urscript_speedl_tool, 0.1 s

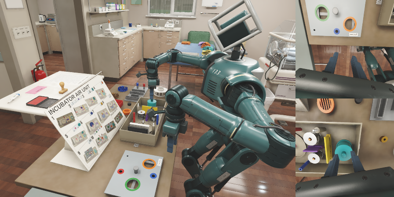R 33 520 1065, -1 100 0, -2 0 100, 33. L 100 475 554, 0 100 1, 42 -1 91, 37. Base. Camera 630, 1 45 89, 100 -2 0

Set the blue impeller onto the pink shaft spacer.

speedl(in_tool([0.115, 0.161, -0.065, -0.01, 0.21, 0.13]), a=5) # right
rq_move(178) # right
speedl(in_tool([0.000, 0.000, 0.000, 0.00, 0.00, 0.00]), a=5) # left
rq_move(169) # left
set_base([0.000, 0.000, 0.00])
